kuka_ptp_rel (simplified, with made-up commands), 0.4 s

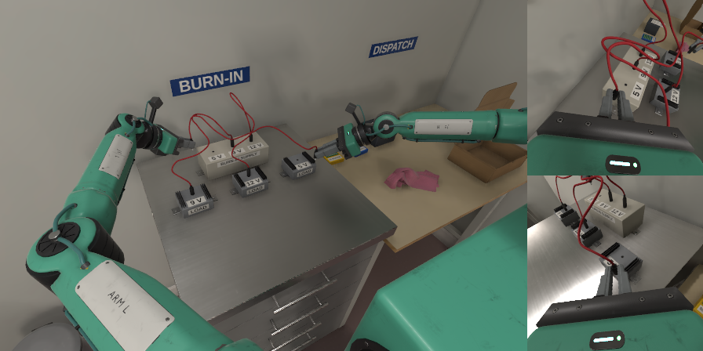R joints 82 60 -96 103 -75 25 -26, 664 -217 88, 48 66 -58, 81 -58 0, 10. L joints 80 28 -79 49 -52 56 -65, 844 144 122, 28 -77 -57, -94 -34 0, 10. Torso joints 672. Base. Camera 90 299 648, 66 -36 -66, -47 -88 2

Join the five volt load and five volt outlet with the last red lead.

R: PTP_REL {A1 -0.70, A2 -2.95, A3 0.83, A4 -3.19, A5 1.23, A6 0.53, A7 -1.40}
R: GRIP(0.3)
L: PTP_REL {A1 -0.08, A2 -0.97, A3 -0.74, A4 1.41, A5 -1.10, A6 -2.24, A7 1.90}
L: GRIP(0.0)
